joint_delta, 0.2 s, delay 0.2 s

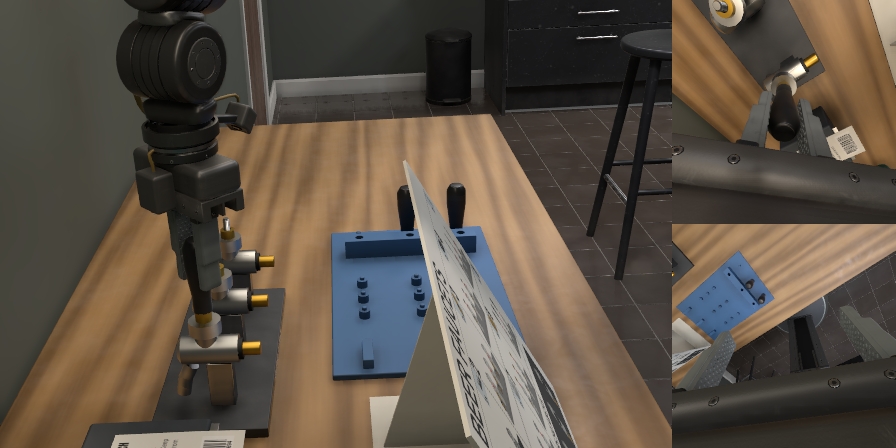R joints 150 -9 -132 96 -29 54 -157, 456 20 511, 0 0 -100, 0 -100 0, 110. L joints 94 60 -123 67 -62 13 -16, 496 610 164, 0 0 -100, -90 44 0, 26. Torso joints 904. Camera 67 1291 552, 35 -85 -40, -93 -36 -5

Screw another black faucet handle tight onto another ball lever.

R500500500501500500500500 L500500499501500500496510
